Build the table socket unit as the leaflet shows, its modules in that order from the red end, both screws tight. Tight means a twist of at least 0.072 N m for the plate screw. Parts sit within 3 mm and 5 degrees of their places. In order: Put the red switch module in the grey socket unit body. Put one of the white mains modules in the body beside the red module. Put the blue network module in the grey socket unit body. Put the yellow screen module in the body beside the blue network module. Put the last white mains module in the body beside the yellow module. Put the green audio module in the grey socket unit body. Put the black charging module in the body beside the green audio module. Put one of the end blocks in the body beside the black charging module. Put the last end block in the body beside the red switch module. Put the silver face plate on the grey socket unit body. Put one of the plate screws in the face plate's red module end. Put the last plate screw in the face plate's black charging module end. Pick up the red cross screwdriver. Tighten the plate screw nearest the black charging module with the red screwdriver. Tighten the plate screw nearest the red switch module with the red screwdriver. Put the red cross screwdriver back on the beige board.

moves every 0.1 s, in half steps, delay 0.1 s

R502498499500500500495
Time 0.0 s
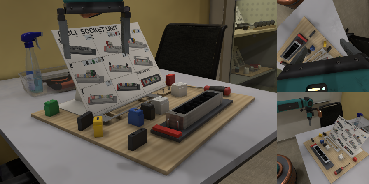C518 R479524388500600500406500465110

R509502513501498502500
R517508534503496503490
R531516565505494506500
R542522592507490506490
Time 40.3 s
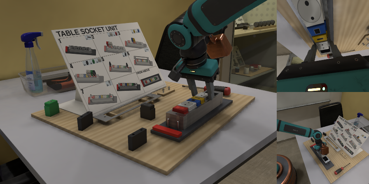C518 R548568446528590534423500564045

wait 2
R498476499
R490454497500500500503
R458444494502500499503
R420454489505498497495
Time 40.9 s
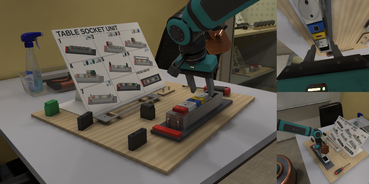C518 R547564446528590534423500563048

R387470486507498496500
R375478484508496494493
R373482483510496495500
R373482483510496495493
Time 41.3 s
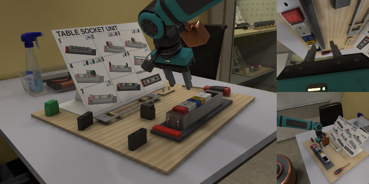C518 R528558443531587539422500562041

R373484483509498497500
R372484483508498494500
R372484483508496494500
R371484485510496495500
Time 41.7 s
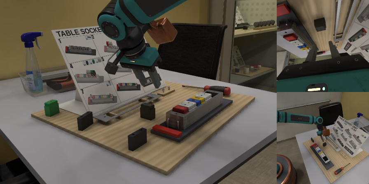C518 R505556440533583544421499561040

R373484483509496497500
R375482484509498497496
R375484484510496495500
R375484486510496495500
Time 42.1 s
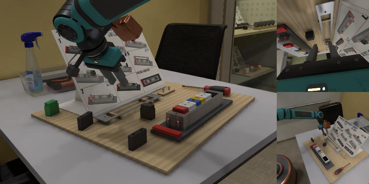C518 R482553438535579550420498560036

R374488490511496493500
R372492496512496493500
R374502504515496490500
R375508513518494489503
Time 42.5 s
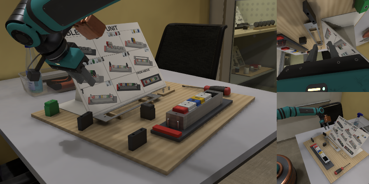C518 R459552436538574556418498557036

R378518524521494485500
R382522532522494483496
R385528537524494482500
R395528538523494484500
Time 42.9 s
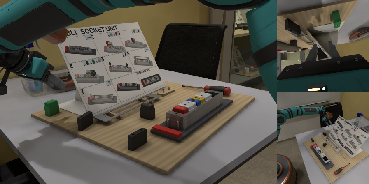C518 R437555440542563565416499555035

R429532535518494489500
R468532532511496493500
R498522522
hold
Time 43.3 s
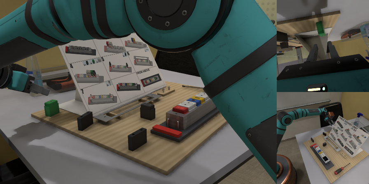C518 R425561446544553572415500552035

hold
hold
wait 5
R510506507500502500500
R516516517500506500500
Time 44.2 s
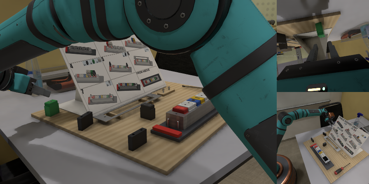C518 R425562447544553572415500552035

R522528525500508500500
R521532527499508502500
R518532518501506502500
R510528509
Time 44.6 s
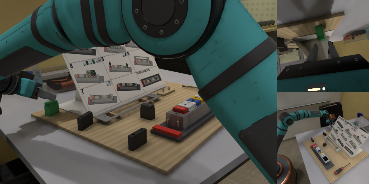C518 R429567452547553570417500556035

R504518501
hold
hold
R502496499500500500465
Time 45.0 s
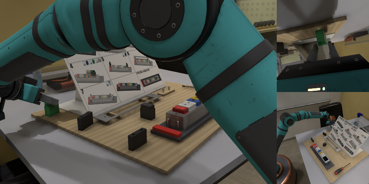C518 R429571452548553570418499557035

hold
hold
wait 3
R502474499
R503446497
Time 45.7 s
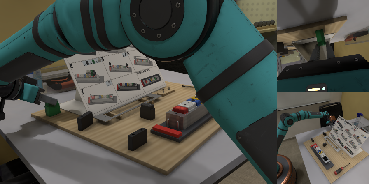C518 R429571452548553570418499557021

R505412491500502500500
R510396480500508500500
R520398454500518500500
R534410427498530501500
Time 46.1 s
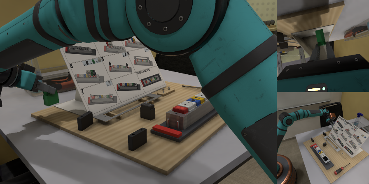C518 R430559451549553569418500558021

R558430411498538499500
R583448418500542500500
R607470455501536498500
R621490492500528500500
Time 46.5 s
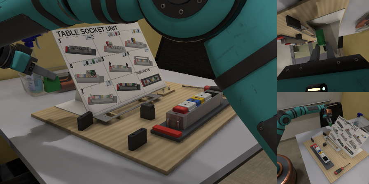C518 R436547439559554560429499570021

R629504523498518499500
R628510534498514499500
R627510537500512500500
R624512539500512500500
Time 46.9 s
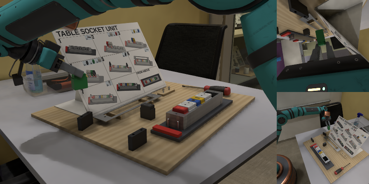C518 R460546439568554549442500581021

R626512539500512500500
R626512539500512500500
R627510537500512500500
R625510537502512501500
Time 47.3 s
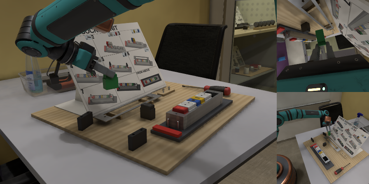C518 R479548445571554545447500585021

R625512537502510501500
R625512537500510500500
R624512539500512500500
R620514538500512500500
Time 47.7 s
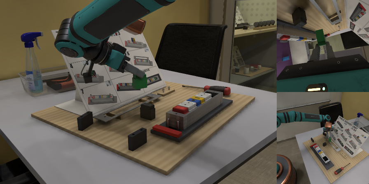C518 R503551453575554539454499589021

R603536533501510498500
R579560523501506498500
R544578513
R520580504
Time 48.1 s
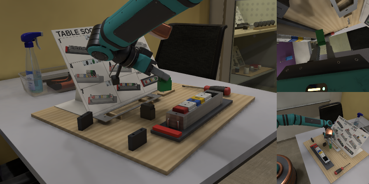C518 R522557459577553535459499591021

R504566499
R501548498500500500515
R501526498499500502513
hold
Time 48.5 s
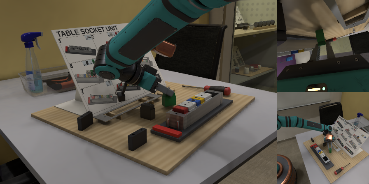C518 R524570460578553534460499592027

R502500499
hold
hold
R502474499
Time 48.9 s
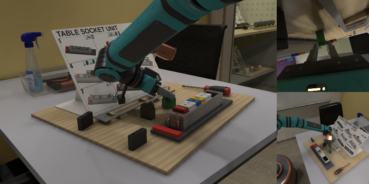C518 R524571460577553534460499592034

R502450499500498500503
R503432497488488505500
R503436497474476511503
R505454497461464518500
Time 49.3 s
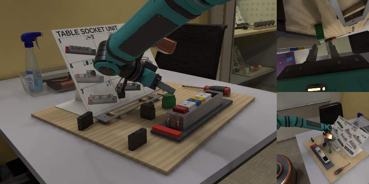C518 R524565460576554535458501591037

R506478495459456519503
R506494495459450519500
R504502495461446520500
R502502494465444521500
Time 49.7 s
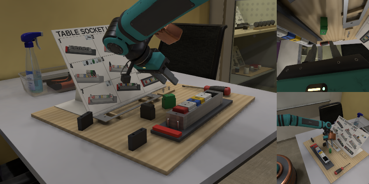C518 R525560459561570536436516575043

R502502494468442522504
R502502494473440521500
R502502494477438520500
R502502494482438520500
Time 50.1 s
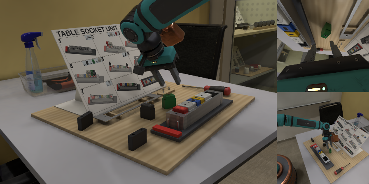C518 R525561459538584538413520544047

R502502494484436518500
R500500494488434519500
R500500494492434519500
R500498494498436520500
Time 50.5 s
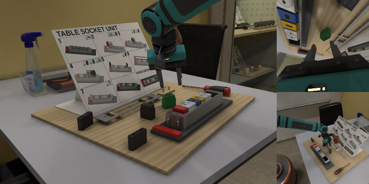C518 R525562458514592538401513505047

R502498494501440519500
R501504498502450515500
R499512504503464511500
hold
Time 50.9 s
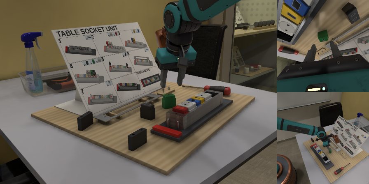C518 R525562457490592538405502468047

hold
hold
R501498498
hold
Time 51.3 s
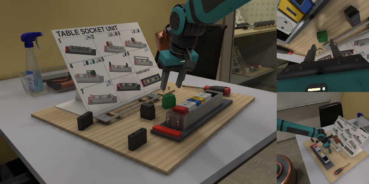C518 R524564458484591537408500461047

hold
hold
R499498498500498500500
hold
R499498498
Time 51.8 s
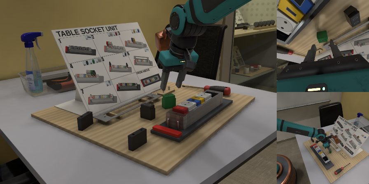C518 R524564458484591537408500460047

hold
hold
R496514505500504500500
R495530511500506500500
R494542513
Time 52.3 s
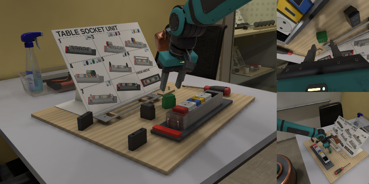C518 R524565458484591537408500461047

R498540508
R499526502
hold
hold
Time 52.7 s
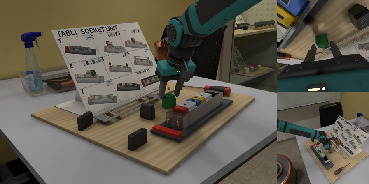C518 R523572460485591537407500462047

R501496498502502501460
R501496498500502500460
R501498498500500500462
R501498498
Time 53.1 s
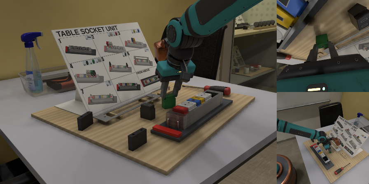C518 R523572460485591538407500463034

hold
hold
R501474498
R502450499
R502418499500502500500
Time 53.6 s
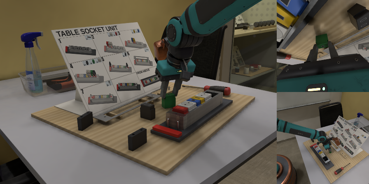C518 R523570460485591538407500463034

R509406497500508500500
R527414493498526499500
R547436489498546499500
R563464485498560499500
